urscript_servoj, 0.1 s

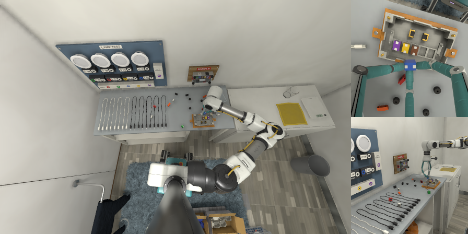R joints 78 53 -82 124 80 -92 -13, 523 -191 80, 0 0 -100, 11 99 0, 12, tips 0 -16 199, 17 10 199, -2 1 199. Torso joints 339. Base. Camera 108 4 1041, 34 4 -94, 10 -99 0
servoj([1.3655, 0.9260, -1.4250, 2.1636, 1.3934, -1.6048, -0.2339])
rq_move(237)
set_thumb([0.000, -0.016, 0.199])
set_index([0.017, 0.010, 0.199])
set_middle([-0.002, 0.001, 0.199])
set_torso([0.339])
set_base([0.000, 0.000, 0.0000])

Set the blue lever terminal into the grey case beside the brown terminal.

servoj([1.3782, 0.9134, -1.4509, 2.2114, 1.3915, -1.6104, -0.7552])
rq_move(255)
set_thumb([0.000, -0.010, 0.197])
set_index([0.009, 0.005, 0.196])
set_middle([0.005, -0.003, 0.196])
set_base([0.000, 0.000, 0.0001])
